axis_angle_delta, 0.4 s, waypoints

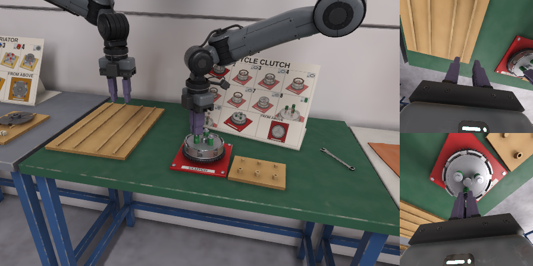R 164 -36 106, 0 0 -100, -67 -74 0, 9. L 181 212 177, 0 0 -100, 8 -100 0, 32. Base. Camera -579 -187 488, 87 17 -46, 20 -98 3

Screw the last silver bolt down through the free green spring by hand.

right position: 0.0 0.0 -0.6; gripper: 0.0
left position: 0.0 0.0 0.0
base: 0.0 0.0 0.0
